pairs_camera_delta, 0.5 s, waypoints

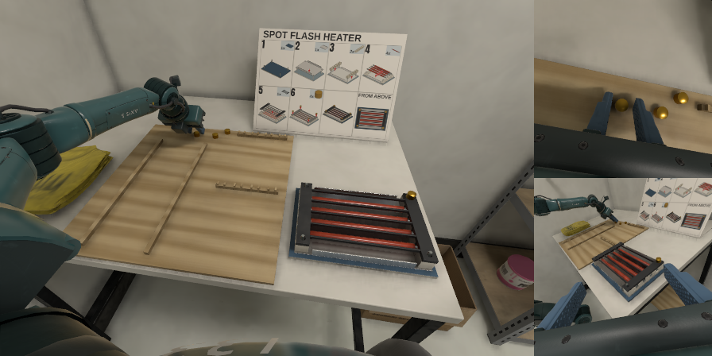R 395 80 319, -70 -22 68, 68 -50 54, 110. L -219 -149 805, 11 21 97, 99 10 -14, 30. Base. Camera 472, 0 -73 -68

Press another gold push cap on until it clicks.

R: position x=+0 y=+0 z=+0 | L: position x=+0 y=+7 z=+7 rotation rx=+0.1 ry=-0.4 rz=-0.3 grip=-30
